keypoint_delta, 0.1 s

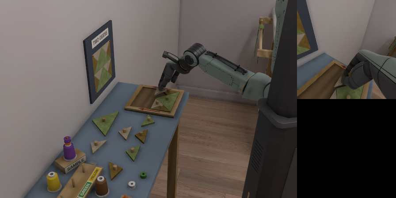R 53 689 1254, -47 88 0, 4 2 100, 0, tips 19 41 149, 21 69 151, 8 52 86, -13 49 77. Base. Camera 1603, 0 52 86, 100 1 0

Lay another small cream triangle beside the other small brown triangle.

R502506502500500502500500502t501505499i501495499m500500499r500500499 B500500500
